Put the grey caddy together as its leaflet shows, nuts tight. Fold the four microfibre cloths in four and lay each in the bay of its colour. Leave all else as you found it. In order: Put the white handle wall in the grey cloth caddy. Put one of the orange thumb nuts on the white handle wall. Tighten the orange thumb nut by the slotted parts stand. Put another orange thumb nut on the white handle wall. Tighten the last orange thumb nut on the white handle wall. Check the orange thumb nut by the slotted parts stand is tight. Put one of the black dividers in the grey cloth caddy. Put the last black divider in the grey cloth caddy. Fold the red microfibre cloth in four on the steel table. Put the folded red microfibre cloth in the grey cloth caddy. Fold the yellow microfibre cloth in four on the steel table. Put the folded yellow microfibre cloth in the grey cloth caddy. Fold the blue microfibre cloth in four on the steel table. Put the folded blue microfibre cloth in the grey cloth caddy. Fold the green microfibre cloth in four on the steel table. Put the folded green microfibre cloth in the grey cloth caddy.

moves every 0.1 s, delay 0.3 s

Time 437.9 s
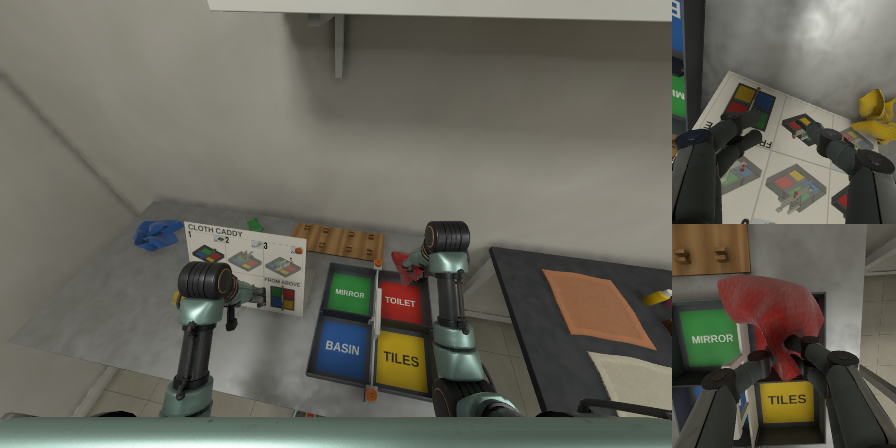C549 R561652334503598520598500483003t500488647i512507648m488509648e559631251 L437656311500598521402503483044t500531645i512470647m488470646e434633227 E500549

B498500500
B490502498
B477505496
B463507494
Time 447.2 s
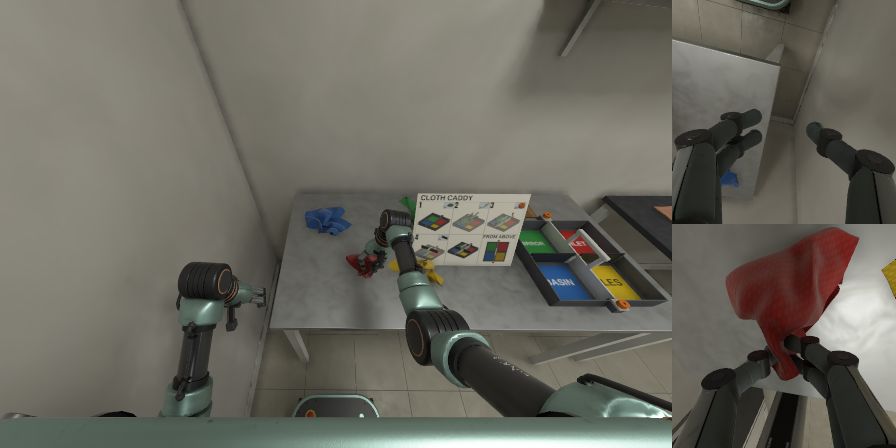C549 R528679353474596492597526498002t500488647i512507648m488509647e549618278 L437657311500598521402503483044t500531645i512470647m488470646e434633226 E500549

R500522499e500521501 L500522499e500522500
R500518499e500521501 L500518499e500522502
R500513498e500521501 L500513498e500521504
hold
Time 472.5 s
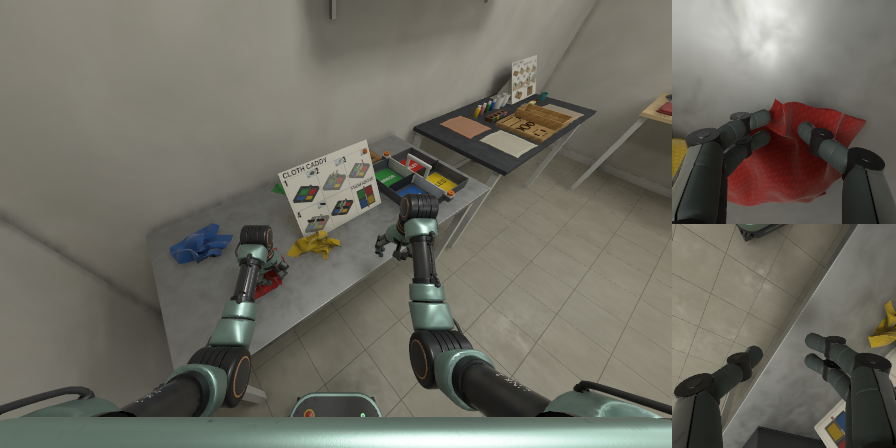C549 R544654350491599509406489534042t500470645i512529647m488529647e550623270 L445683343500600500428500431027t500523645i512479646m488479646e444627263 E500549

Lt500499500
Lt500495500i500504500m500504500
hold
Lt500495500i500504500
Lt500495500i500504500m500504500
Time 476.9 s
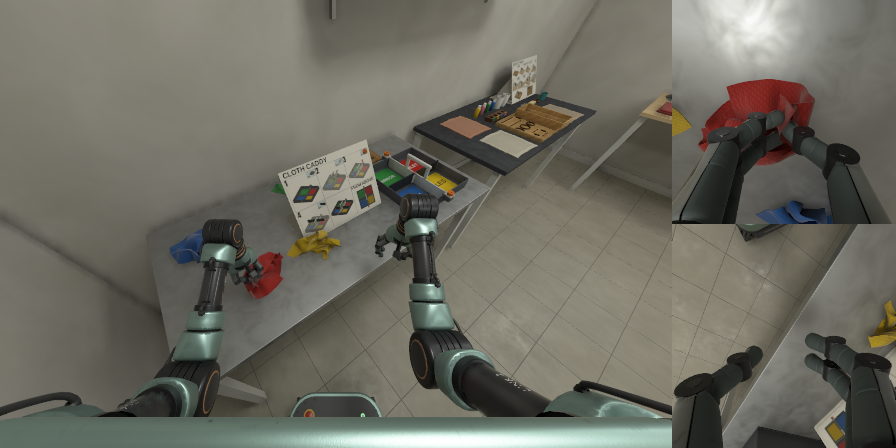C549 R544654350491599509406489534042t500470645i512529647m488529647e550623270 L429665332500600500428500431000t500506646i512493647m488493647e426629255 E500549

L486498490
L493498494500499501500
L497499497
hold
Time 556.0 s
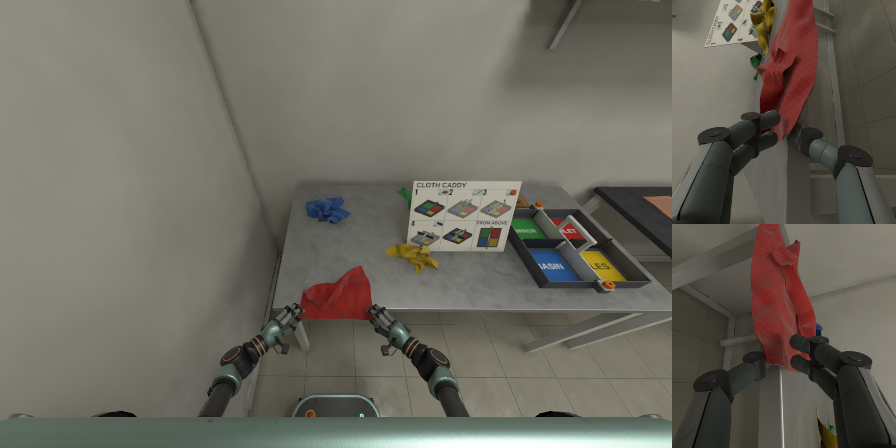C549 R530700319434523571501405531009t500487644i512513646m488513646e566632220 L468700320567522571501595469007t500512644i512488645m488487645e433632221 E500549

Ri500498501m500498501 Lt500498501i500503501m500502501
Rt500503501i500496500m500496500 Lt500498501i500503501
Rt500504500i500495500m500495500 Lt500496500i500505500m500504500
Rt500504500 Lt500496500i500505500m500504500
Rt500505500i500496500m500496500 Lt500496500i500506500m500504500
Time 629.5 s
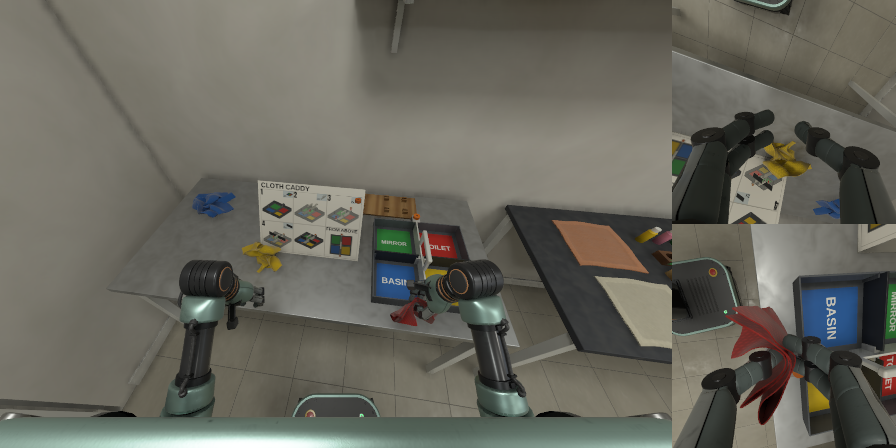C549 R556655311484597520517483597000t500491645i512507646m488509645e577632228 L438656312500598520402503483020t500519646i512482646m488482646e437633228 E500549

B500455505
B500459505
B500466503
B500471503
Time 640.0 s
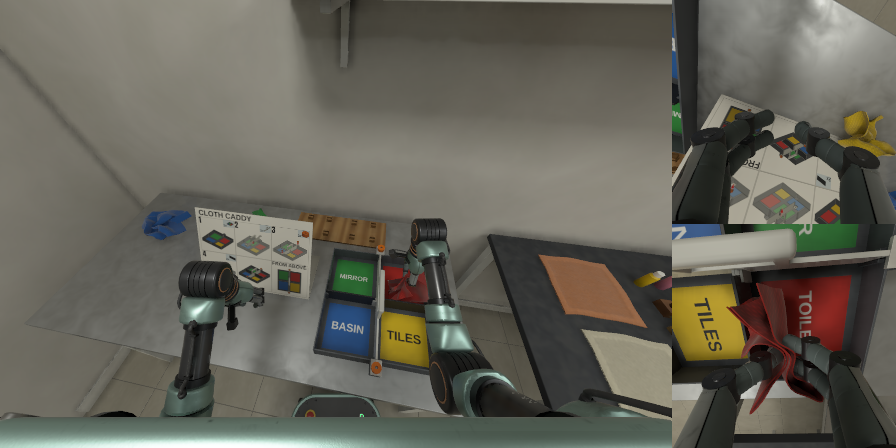C549 R560670337504600498517501598000t500492645i512507646m488508645e559628261 L438656311500598521402504483020t500519646i512482646m488482646e435633227 E500549

Ri500495498
R501499499
hold
hold
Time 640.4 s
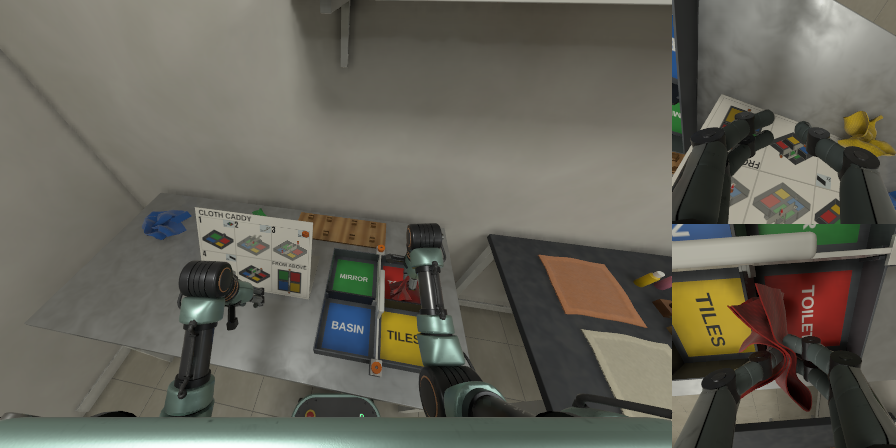C549 R560667334511599502517496598000t500491645i512507646m488508646e553630256 L438656311500598521402504483020t500519646i512482646m488482646e435633227 E500549

hold
hold
hold
hold
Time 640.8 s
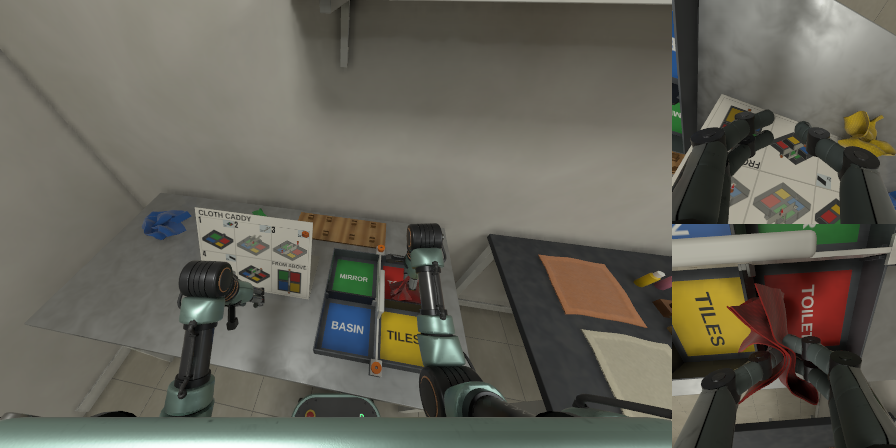C549 R560667334511599502517496598000t500491645i512507646m488508646e553630256 L438656311500598521402504483020t500519646i512482646m488482646e435633227 E500549

hold
hold
R501499505503500502500
R502498511505499505500
R503497516508499507500
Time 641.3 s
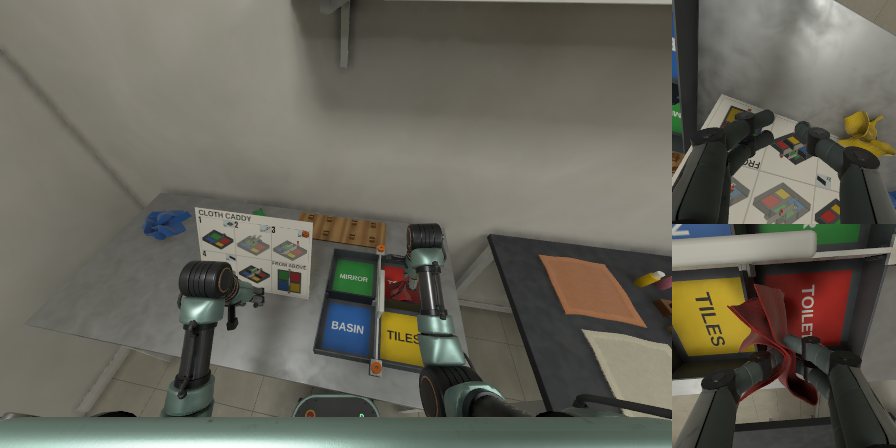C549 R560667334511599502517496598000t500491645i512507646m488508646e553630256 L438656311500598521402504483020t500519646i512482646m488482646e435633227 E500549

R503496519510499508500
R503496521511499509500
R504496522511498509500
R505499526511498508500
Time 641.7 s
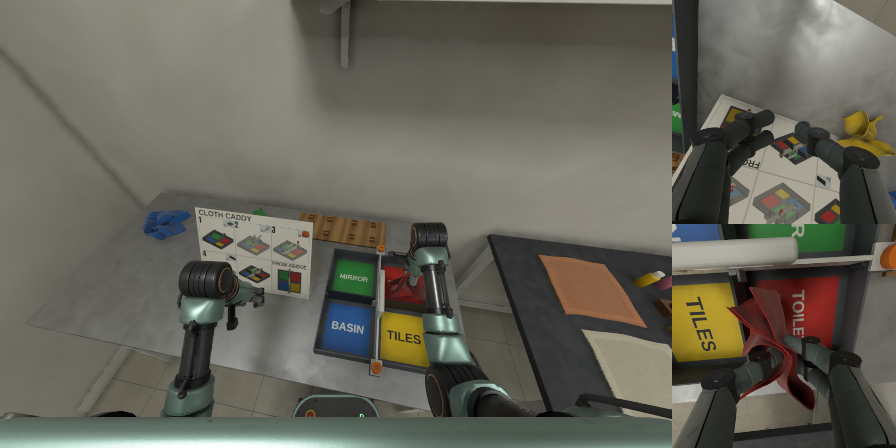C549 R560667339504599510517490598000t500491645i512507646m488508646e559630257 L438656311500598521402504483020t500519646i512482646m488482646e435633227 E500549

R505503528511498507500
R505504526510498506500t500505498m500497499
R504503520508499504500t500507498i500494498m500496499
R503500510505499502500t500508497i500493497m500495498
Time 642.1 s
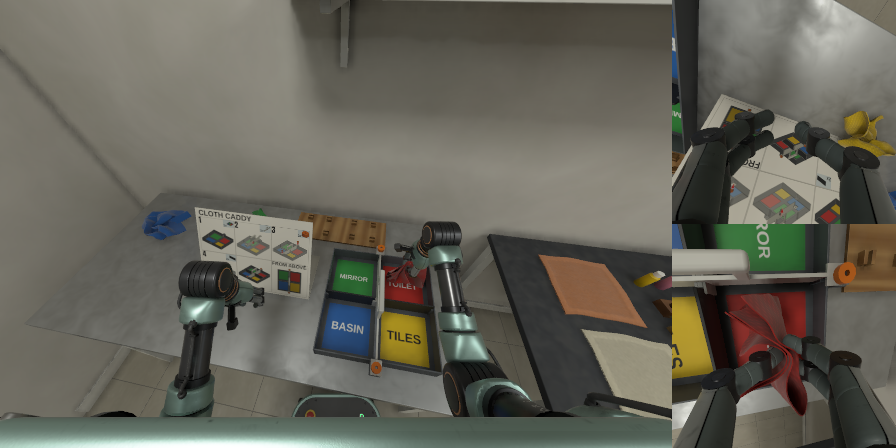C549 R561666350492597524516477596000t500491645i512507646m488508646e567629259 L438656311500598521402504483020t500519646i512482646m488482646e435633227 E500549

Rt500504498i500495498m500498499
R500499499t500504498m500497499
hold
hold
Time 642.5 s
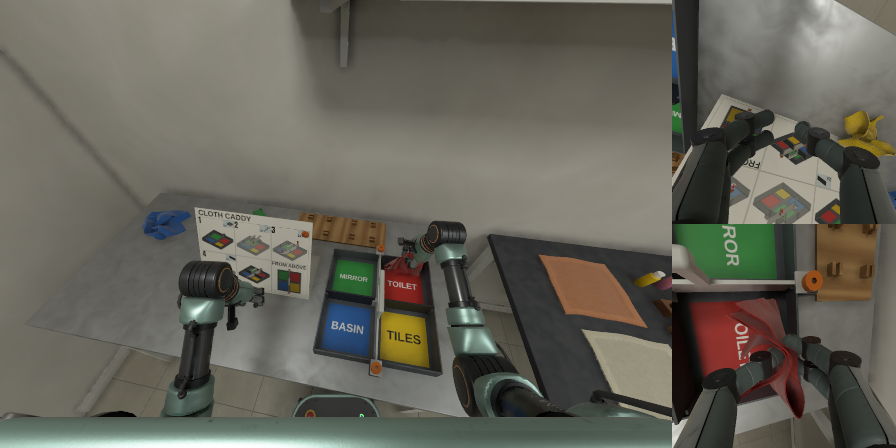C549 R563668357487594533516470594000t500492645i512507647m488508646e570628260 L438656311500598521402504483020t500519646i512482646m488482646e434633227 E500549

hold
hold
hold
hold
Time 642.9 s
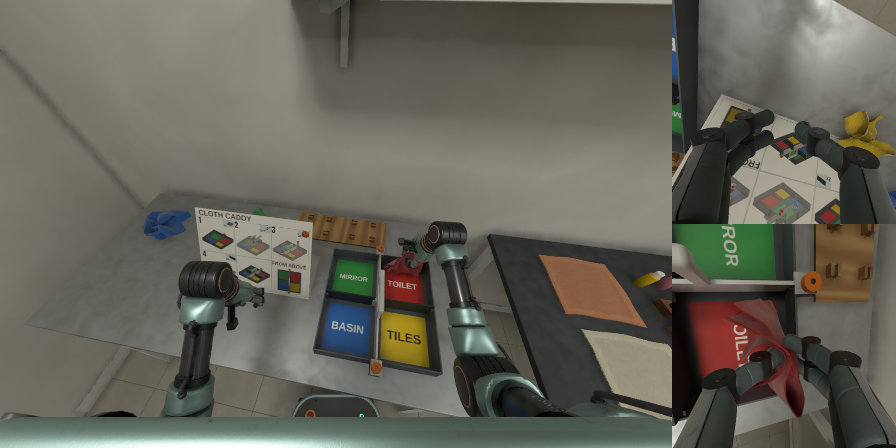C549 R563668357486593533516469594000t500492645i512507647m488508646e570628259 L438656311500598521402504483020t500519646i512482646m488482646e435633227 E500549

hold
R500502498501500500500
R499506497503500500500
R499510496505500499500
R499511496506501499500
R498512495506501499500
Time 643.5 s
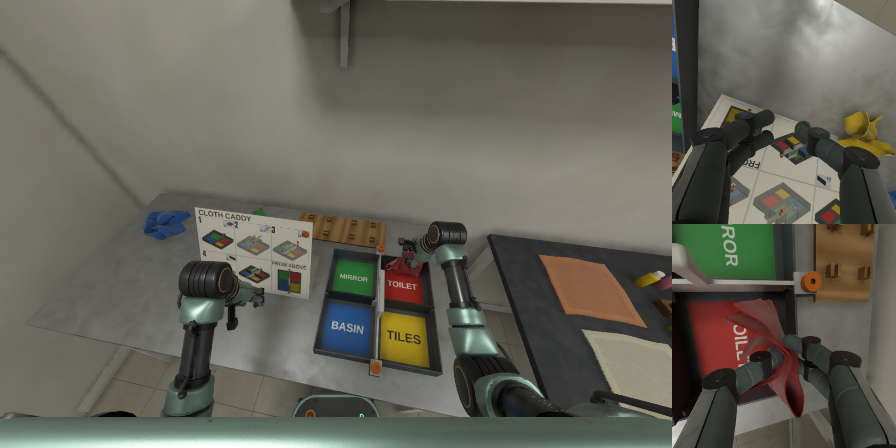C549 R563669357486593534516468594000t500492645i512507647m488508646e570628258 L438656311500598521402504483020t500519646i512482646m488482646e435633227 E500549

R498512494505500500500
R498512491504500500500
R499512488503500499500
R499511487
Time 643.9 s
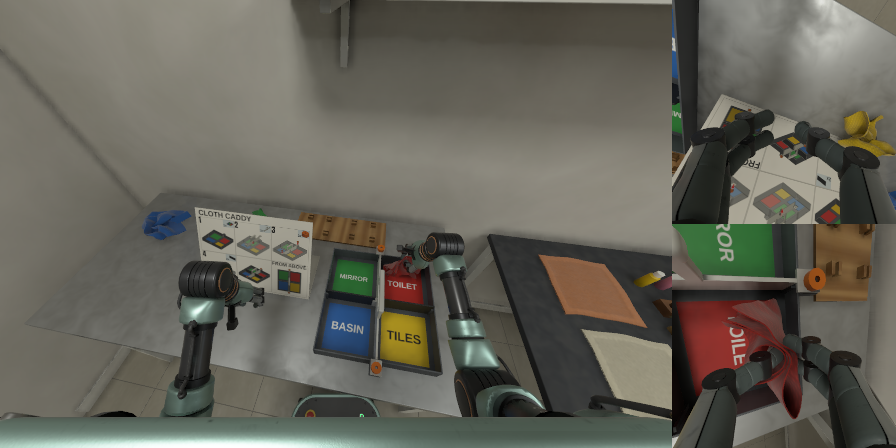C549 R562673356488590541516461591000t500492645i512507647m488508646e569630252 L438656311500598521402504483020t500519646i512482646m488482646e435633227 E500549

R499511487502500500500
R499509489502500500500
R499507491
R499503495
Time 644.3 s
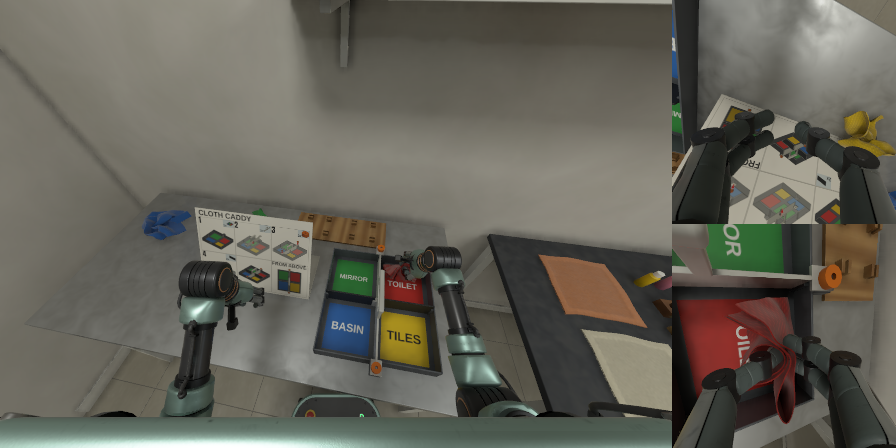C549 R562678352488589544515458589000t500492645i512507647m488508646e568631247 L438656311500598521402504483020t500519646i512482646m488482646e435633227 E500549

hold
hold
hold
hold
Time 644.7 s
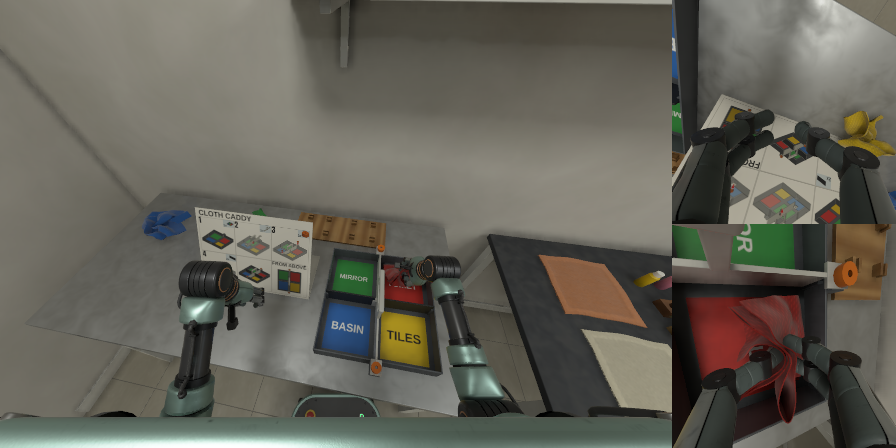C549 R561681349488588546516456589000t500492645i512507647m488508646e568632243 L438656311500598521402504483020t500519646i512482646m488482646e435633227 E500549

hold
R502488503496500501500
R504477506492500501500
R505465508489499502500t500505498i500494498
R504462504488499502500i500495498
R504458498489500502500i500494498
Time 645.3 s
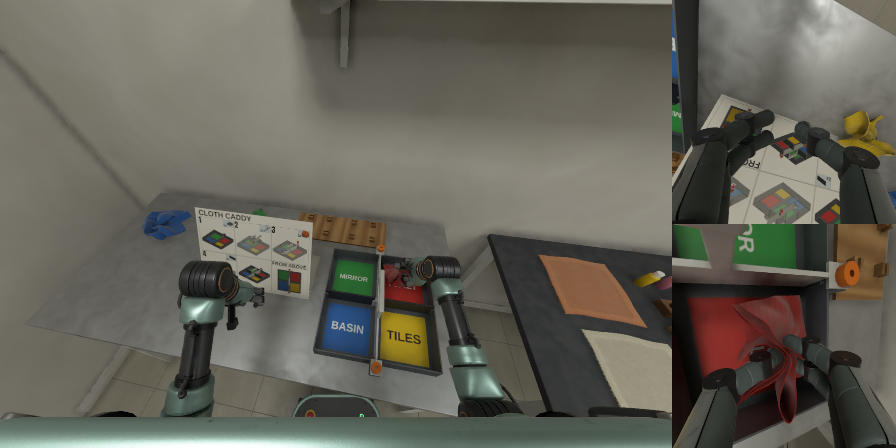C549 R562679350488590543516459590000t500492645i512507647m488508646e570631247 L438656311500598521402504483020t500519646i512482646m488482646e435633228 E500549

R502457491490500503500t500507497i500493497m500496498
R500462484492500503500t500508497i500492497m500495498
R498470478493499503500t500509496m500494497
R495482469t500510495i500491496m500493497
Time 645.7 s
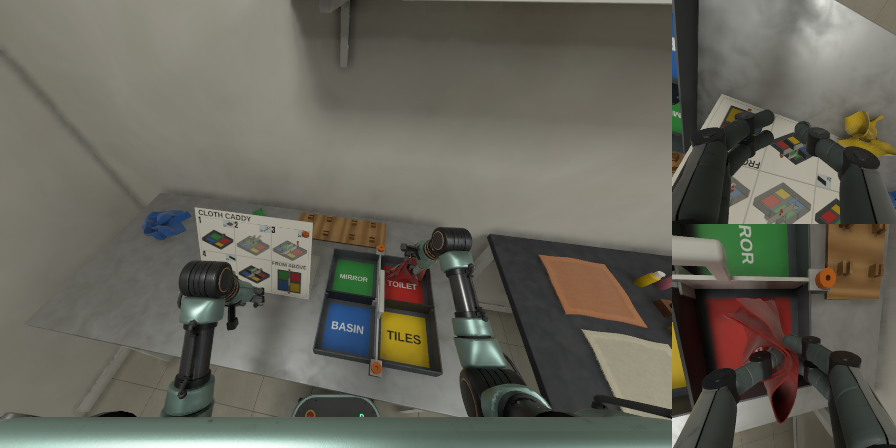C549 R563663350485595528516474595000t500492645i512507647m488508646e574628257 L438656311500598521402504483020t500519646i512482646m488482646e435633227 E500549

R494491462498500502500t500512495i500490496m500492497
R492497456500500502500
R493497456
R494498463500499501500i500489495
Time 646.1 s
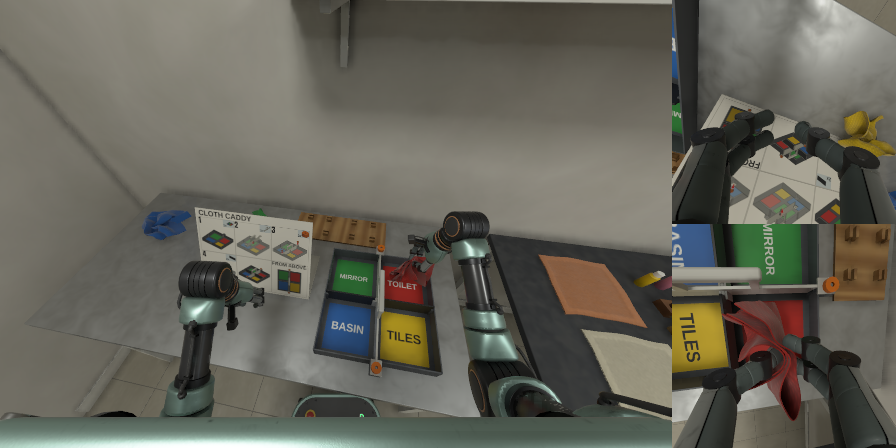C549 R562653340482596521516482597000t500492645i512507647m488508646e577628253 L438656311500598521402504483020t500519646i512482646m488482646e435633227 E500549

R495498473t500512494
R497499486499500501500t500508496i500492497m500494498
R499500494t500505498i500494498m500497499
hold
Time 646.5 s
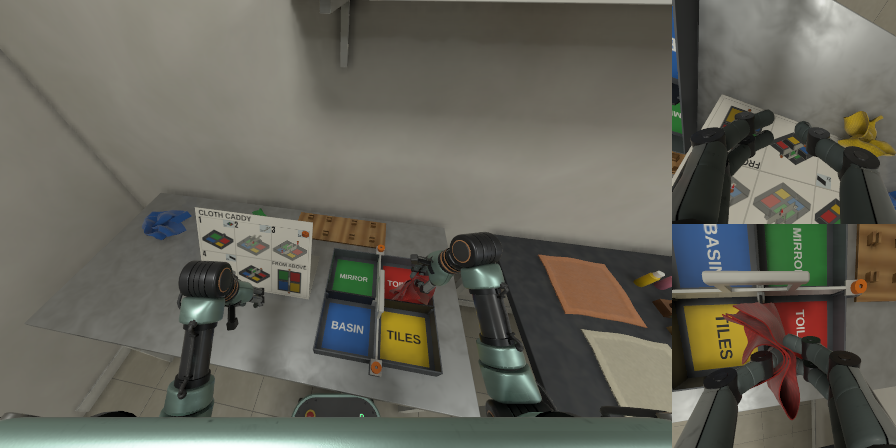C549 R559652325480596521516482597000t500492645i512507647m488508646e581630240 L438656311500598521402504483020t500519646i512482646m488482646e434633228 E500549

hold
hold
hold
hold
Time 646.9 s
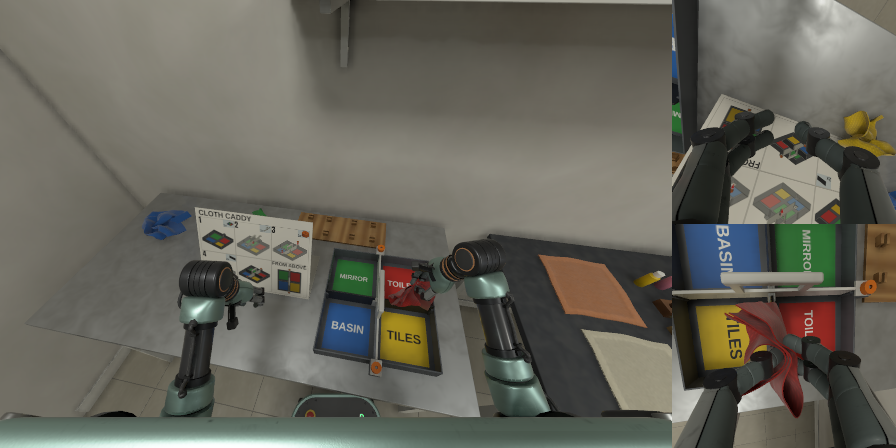C549 R559652322479596520516483597000t500492645i512507647m488508646e582630239 L438656311500598521402504483020t500519646i512482646m488482646e435633227 E500549

hold
R500499499
hold
R500499498
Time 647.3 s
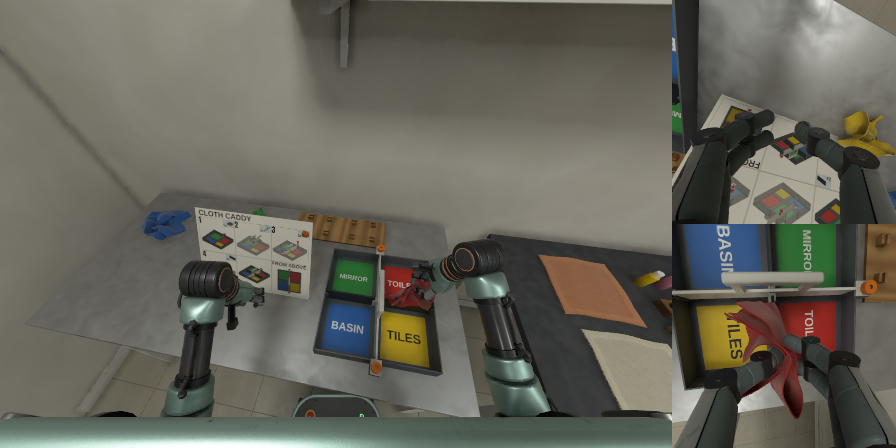C549 R559652322479596520516483597000t500492645i512507647m488508646e582630239 L438656311500598521402504483020t500519646i512482646m488482646e435633227 E500549

hold
B497501500
B488503500
B475507500
R499498496501500500500 B461511500
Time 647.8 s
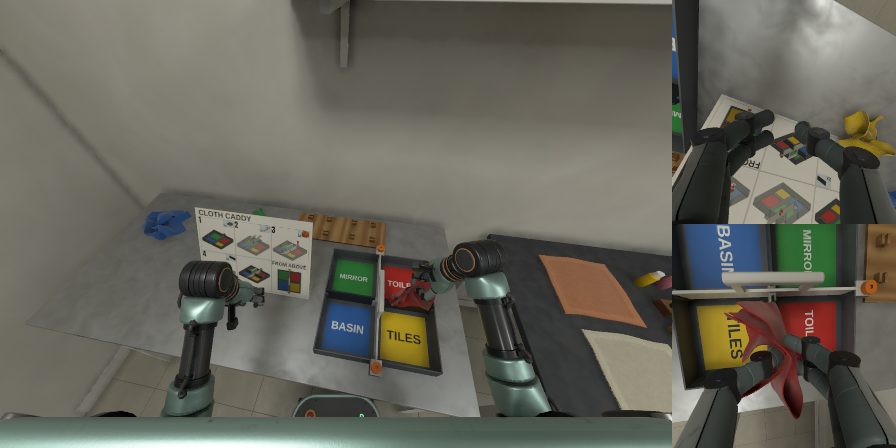C549 R559652322479596520516483597000t500492645i512507647m488508646e582630239 L438656311500598521402504483020t500519646i512482646m488482646e435633227 E500549

B450514500
B442516500
B437518500
B436518500
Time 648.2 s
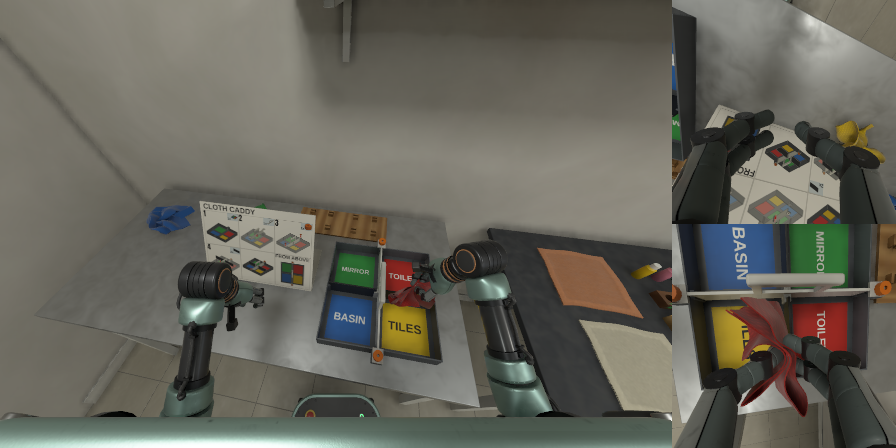C549 R559652320479596520516483597000t500492645i512507647m488508646e582629236 L438656310500598521402504483020t500519646i512482646m488482646e434633225 E500549

B440517501
B445515501
B453514500
B465510500
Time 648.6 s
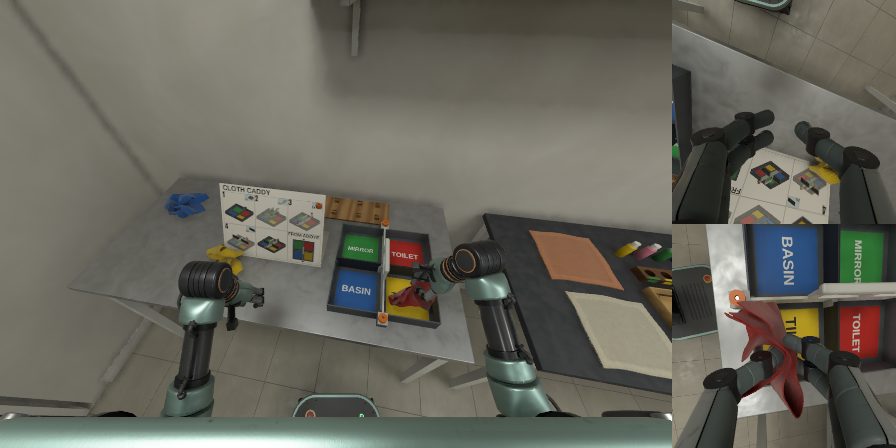C549 R559652322479596521516482597000t500492645i512507647m488508646e583630242 L438656312500598521402504483020t500519646i512482646m488482646e436633231 E500549

R500500501 B478506500
B491503500
B500506499
B502513497
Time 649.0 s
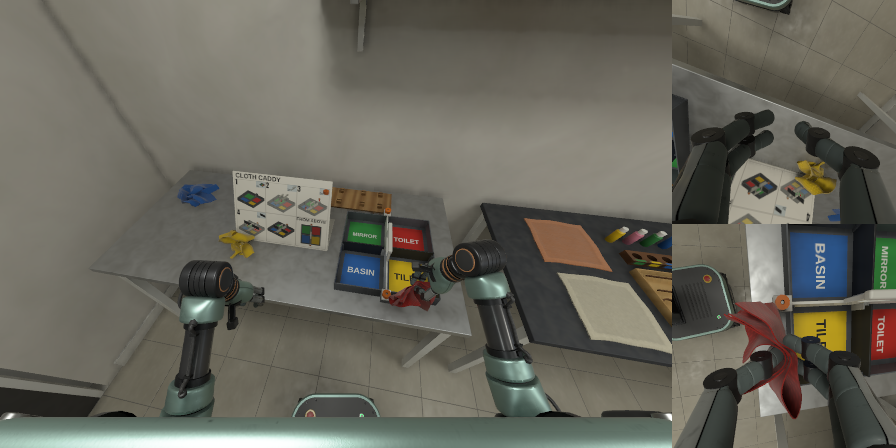C549 R559652323479595521516482597000t500492645i512507647m488508646e583630241 L438656312500598521402504483020t500519646i512482646m488482646e435633230 E500549

B502523494
B502533492
B503543490
B503551489
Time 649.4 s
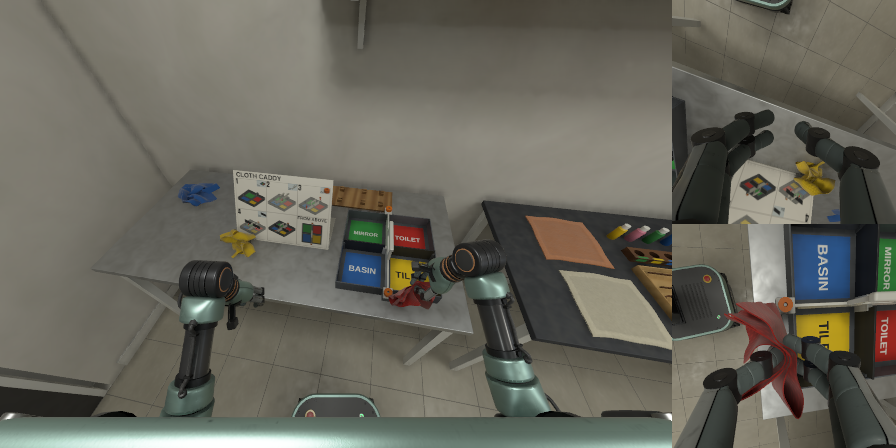C549 R558653321479596520516483597000t500492645i512507647m488508646e580630237 L437656311500598520402503483020t500519646i512482646m488482646e433633226 E500549

B504557487
B505562486
B505566485
B505570484
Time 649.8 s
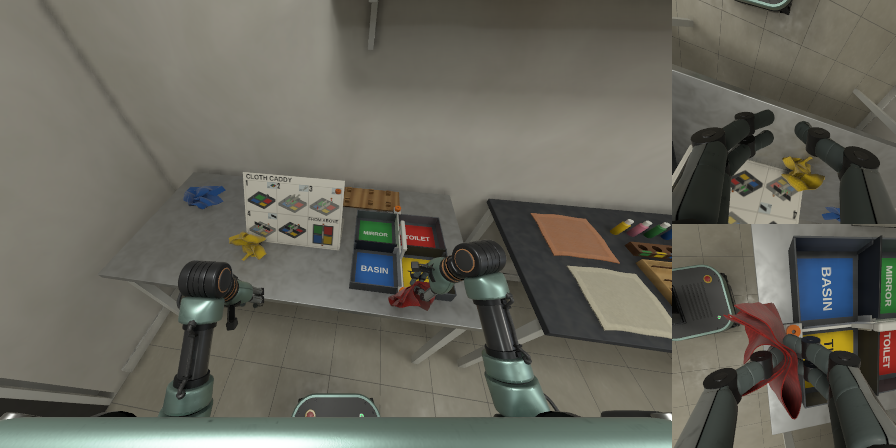C549 R559652322479596521516482597000t500492645i512507647m488508646e581630239 L437656312500598521402504483020t500519646i512482646m488482646e434633228 E500549

B506572483
B506575483
B506575483
B505573483
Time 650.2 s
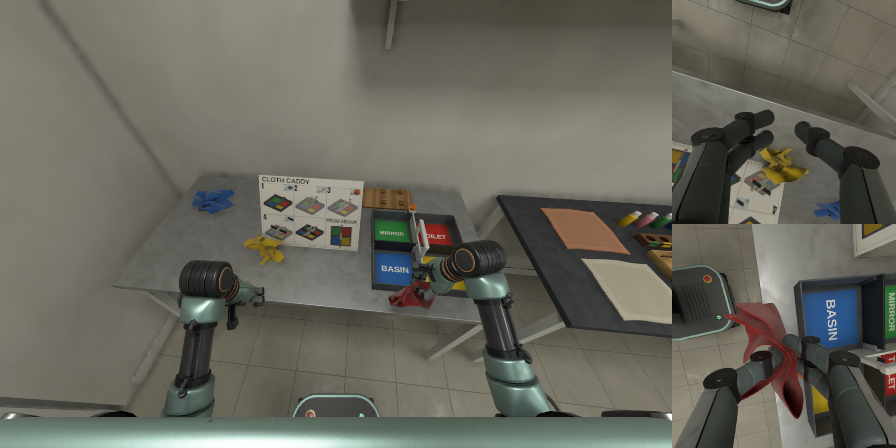C549 R559652322479596521516482597000t500492645i512507647m488508646e581630238 L438656311500598521402504483020t500519646i512482646m488482646e434633228 E500549

B505568484
B505564485
B505559487
B504553488
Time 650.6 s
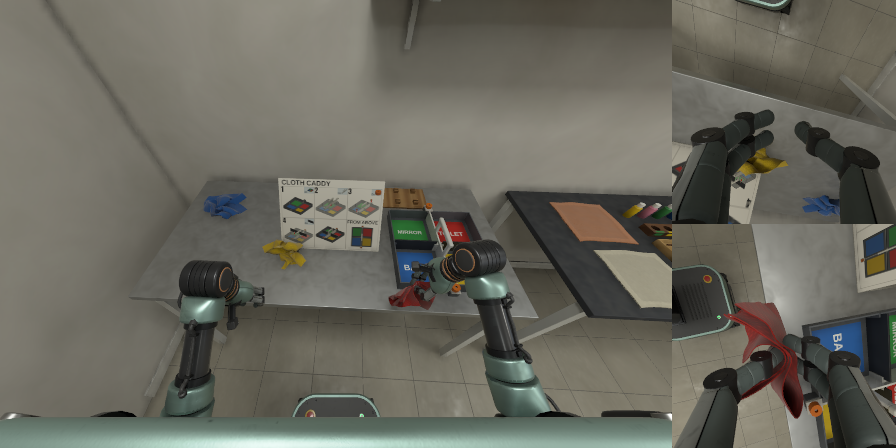C549 R559652322479596521516482597000t500492645i512507647m488508646e583630238 L438656311500598521402504483020t500519646i512482646m488482646e436633227 E500549

B503544490
B503538491
B502527494
B501518496
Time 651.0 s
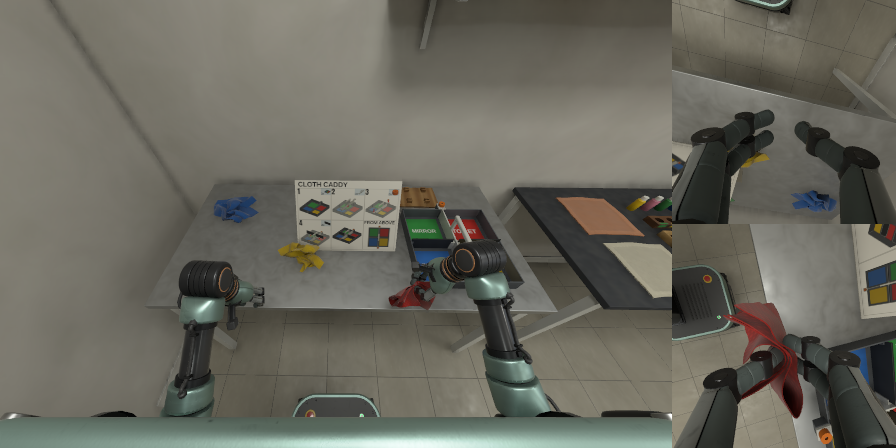C549 R559652322479596521516482597000t500492645i512507647m488508646e582630238 L438656311500598521402504483020t500519646i512482646m488482646e435633227 E500549

B500509498
hold
hold
hold
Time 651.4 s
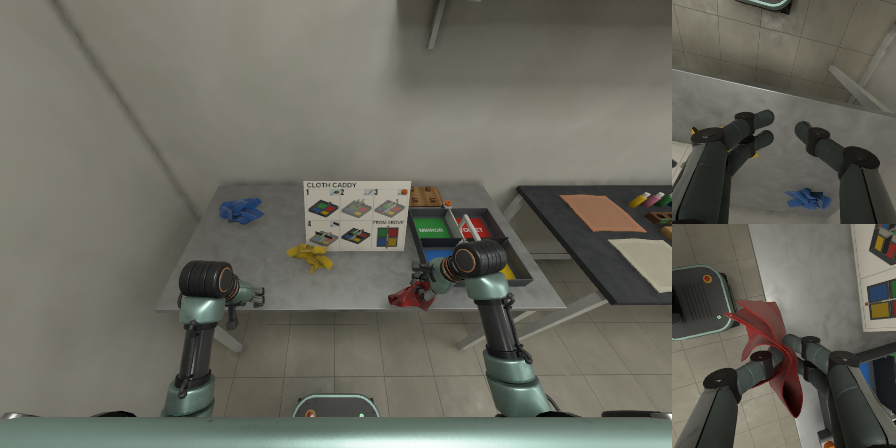C549 R560652322479596521516482597000t500492645i512507647m488508646e583630238 L438656311500598521402504483020t500519646i512482646m488482646e436633227 E500549

hold
hold
hold
hold
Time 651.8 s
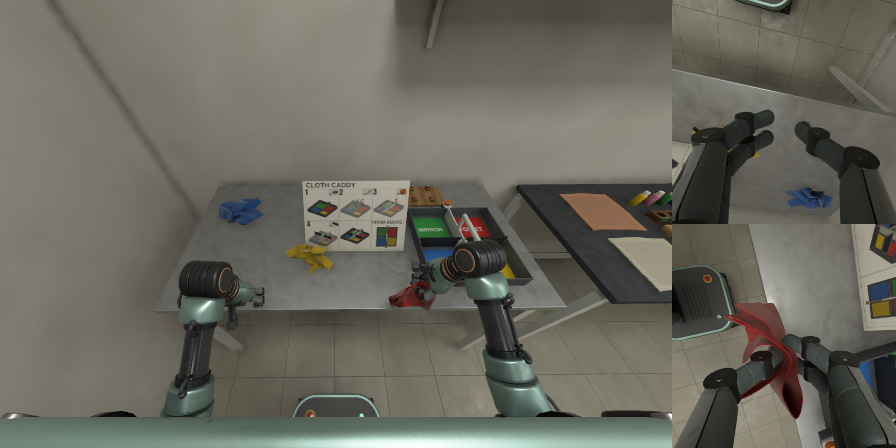C549 R559652322479596521516483597000t500492645i512507647m488508646e581630238 L438656311500598521402504483020t500519646i512482646m488482646e434633227 E500549

hold
hold
R497500502498504502500
R494500504495508504500
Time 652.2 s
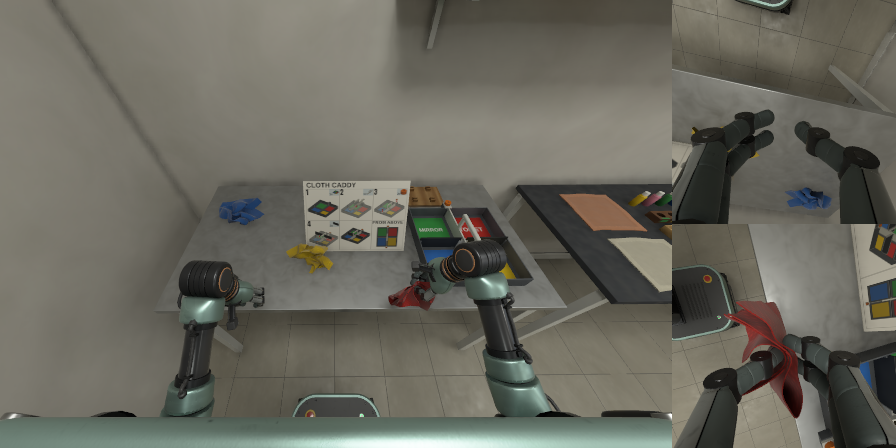C549 R559652322479596521516482597000t500492645i512507647m488508646e582630238 L438656311500598521402504483020t500519646i512482646m488482646e435633227 E500549

R491500507493512505500
R490501509492514506500
R489501509492515507500
R489501509492515507500
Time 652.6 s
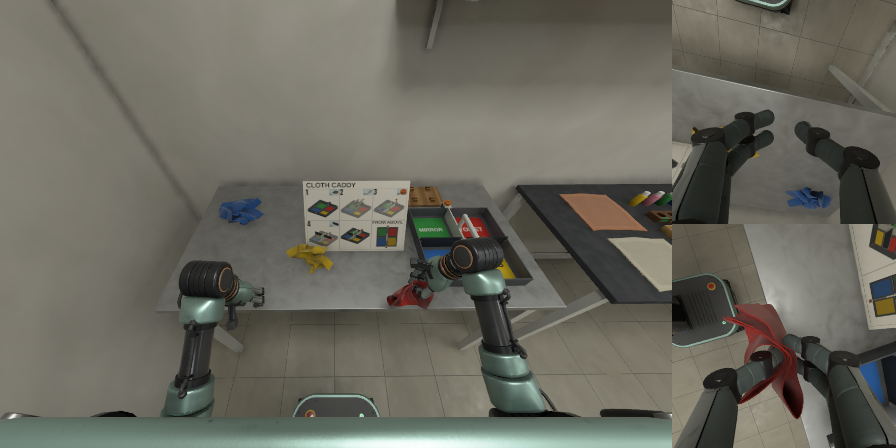C549 R557653324477596517526489596000t500492645i512507647m488508646e579630242 L438656311500598521402504483020t500519646i512482646m488482646e435633228 E500549

R490501508492515506500
R490502508491516507500
R490502509491515507500
R489501509491516507500
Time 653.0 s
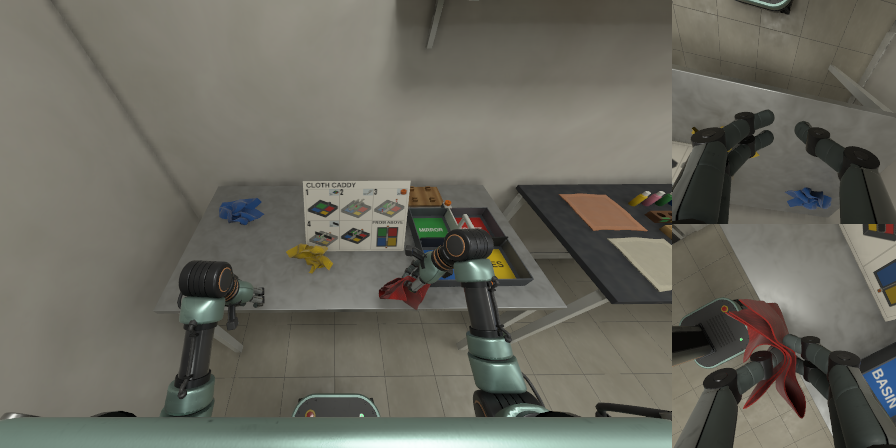C549 R552654327471595511547504588000t500492645i512507647m488508646e575630248 L438656311500598521402504483020t500519646i512482646m488482646e435633227 E500549

R490502507492515506500
R491502506492516505500
R491504504492516503500
R491504502492516502500
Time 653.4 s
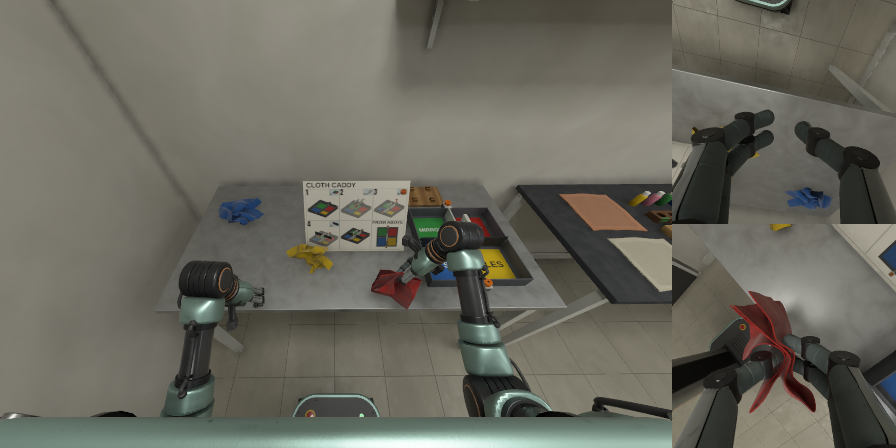C549 R548655331464593507564519575000t500492645i512507647m488508646e572629253 L438656311500598521402504483020t500519646i512482646m488482646e435633227 E500549

R492505501492516502500
R492505501491517502500
R492505501491517502500
R492505501491517501500
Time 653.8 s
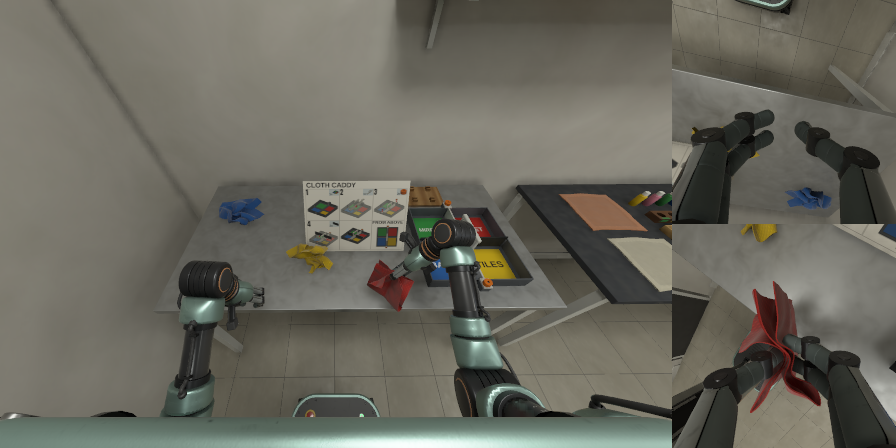C549 R545657332461592504578530555000t500492645i512507647m488508646e569629255 L438656311500598521402504483020t500519646i512482646m488482646e435633227 E500549

R492505502492516501500
R492505502492516502500
R493505501492516502500
R493505501491516502500
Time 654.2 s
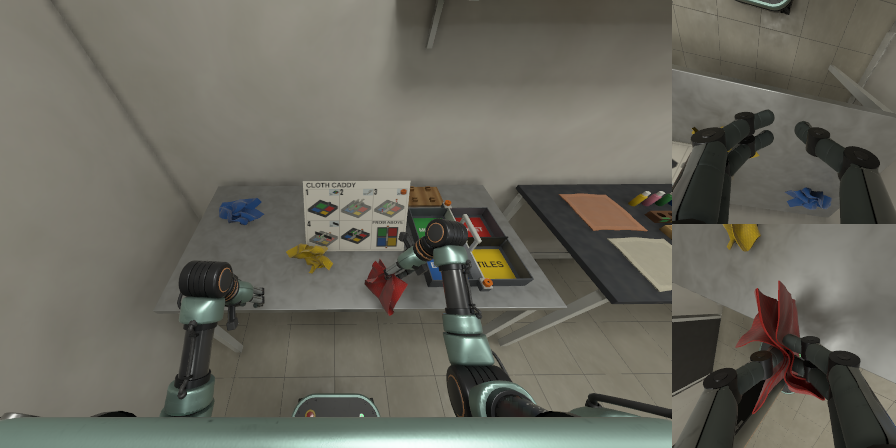C549 R541659333460592502587537531000t500492645i512507647m488508646e565629256 L438656311500598521402504483020t500519646i512482646m488482646e435633227 E500549

R493504501493514501500
R495503500495511501500
R497502499497506501500
hold
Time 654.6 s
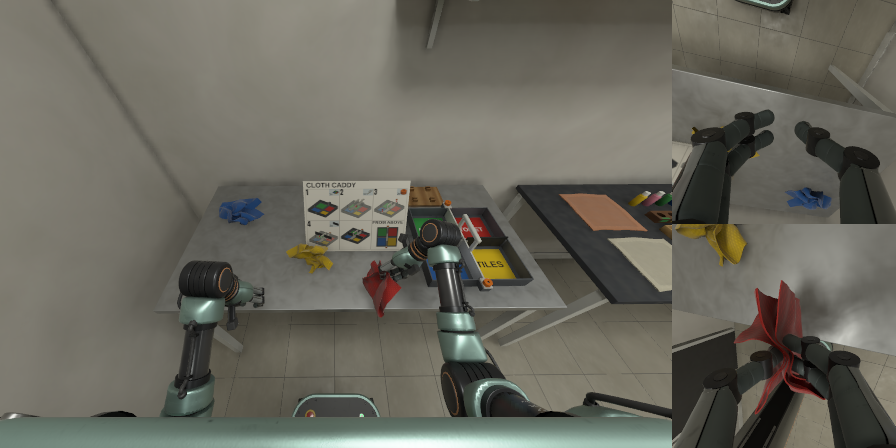C549 R539661334458591500590542509000t500492645i512507647m488508646e564629257 L438656311500598521402504483020t500519646i512482646m488482646e435633227 E500549

hold
hold
hold
R501502499500500504500
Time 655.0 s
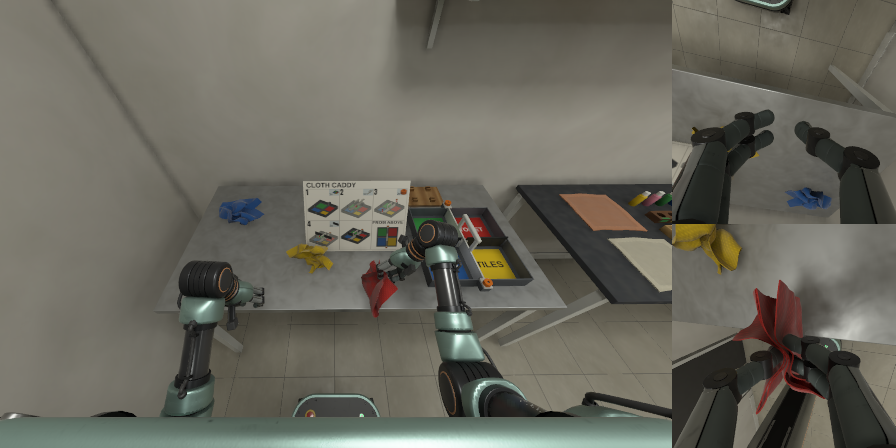C549 R537662334457590500590543501000t500492645i512507647m488508646e563629258 L438656311500598521402504483020t500519646i512482646m488482646e435633227 E500549

R502506500500500510500
R503510500500499515500
R503511500500499518500
R503512500500500519500
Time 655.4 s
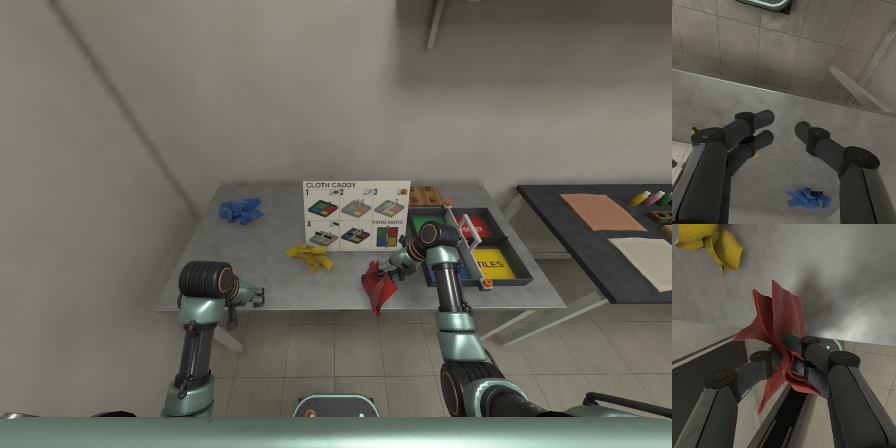C549 R538663335452588499588548501000t500492645i512507647m488508646e566629257 L438656311500598521402504483020t500519646i512482646m488482646e435633227 E500549

R502512501500500519500
R502510501500501516500
R501507501500501512500
hold
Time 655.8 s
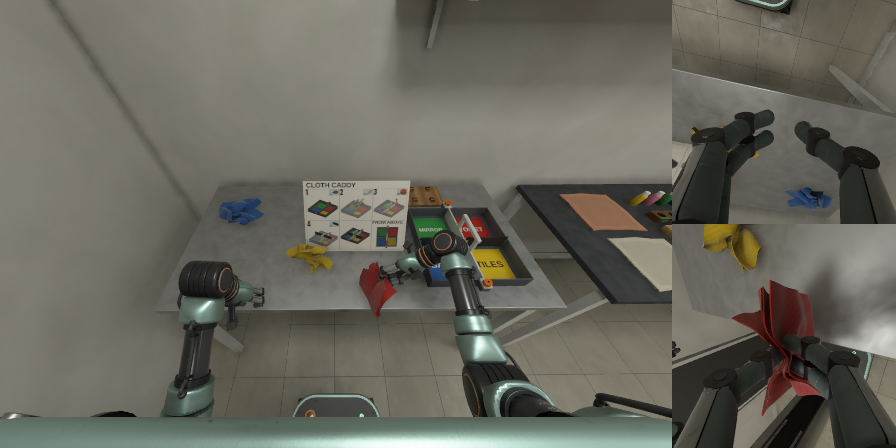C549 R538668335431573498573569501000t500492645i512507647m488508646e575628256 L438656311500598521402504483020t500519646i512482646m488482646e434633227 E500549

R500500499501500502500
hold
hold
hold
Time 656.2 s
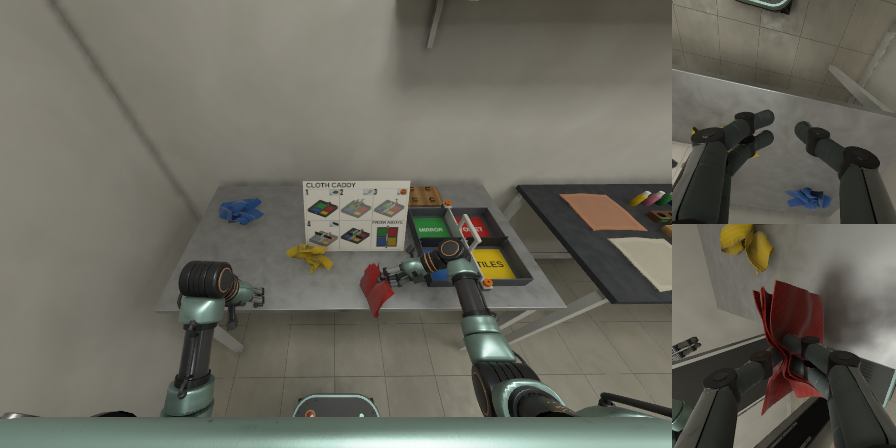C549 R538670336424565499565576501000t500492645i512507647m488508646e578627257 L438656311500598521402504483020t500519646i512482646m488482646e434633227 E500549

hold
hold
hold
hold
